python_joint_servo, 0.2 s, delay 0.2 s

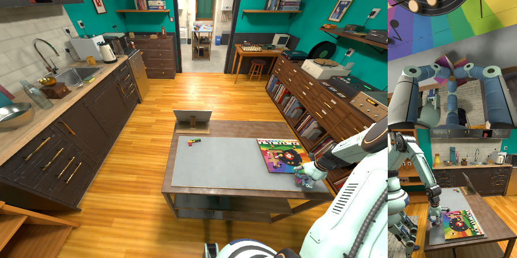R joints 45 47 96 7 34 86, 367 -380 850, 0 0 -100, -73 -69 0, 7, tips 0 -11 131, 10 5 132, -11 6 131. Torso joints 309. Base. Camera 50 212 1563, 70 2 -72, 3 -100 0
arm.servo_j([0.781, 0.813, 1.673, 0.117, 0.592, 1.508])
arm.gripper.move(0.007)
arm.move_thumb(0.000, -0.011, 0.131)
arm.move_index(0.010, 0.005, 0.132)
arm.move_middle(-0.011, 0.006, 0.131)
torso.move(0.309)
base.move(0.000, 0.000, 0.000)

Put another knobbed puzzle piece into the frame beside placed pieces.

arm.servo_j([0.727, 0.776, 1.646, 0.111, 0.658, 0.982])
arm.gripper.move(0.000)
arm.move_thumb(0.000, -0.001, 0.124)
arm.move_index(-0.004, -0.003, 0.120)
arm.move_middle(0.003, -0.002, 0.120)
